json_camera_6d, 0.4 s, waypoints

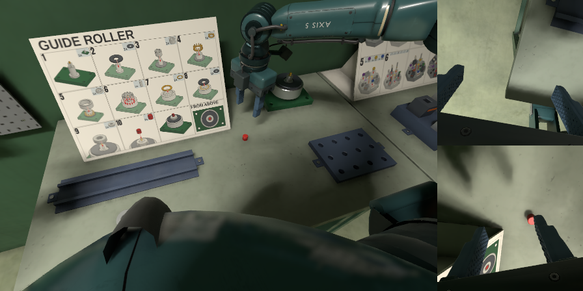R 82 -111 566, 1 62 78, 61 62 -50, 58. L -416 137 300, 0 62 78, 96 -23 18, 110. Base. Head -17 52. Camera 466, 0 -62 -78
{"right": {"position": [0.082, -0.111, 0.566], "rotation": [0.796, -0.478, 0.372, 0.606, 0.620, -0.499], "gripper": 0.058}, "left": {"position": [-0.416, 0.137, 0.300], "rotation": [-0.295, -0.748, 0.594, 0.956, -0.232, 0.182], "gripper": 0.110}, "base": [0.000, 0.000, 0.000], "head": [-0.299, 0.901]}

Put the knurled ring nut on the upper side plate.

{"right": {"position": [-0.021, -0.021, 0.515], "rotation": [0.757, -0.514, 0.403, 0.653, 0.590, -0.475], "gripper": 0.058}, "left": {"position": [-0.417, 0.137, 0.300], "rotation": [-0.295, -0.749, 0.594, 0.956, -0.232, 0.182], "gripper": 0.110}, "base": [0.000, 0.000, 0.000], "head": [-0.298, 0.901]}
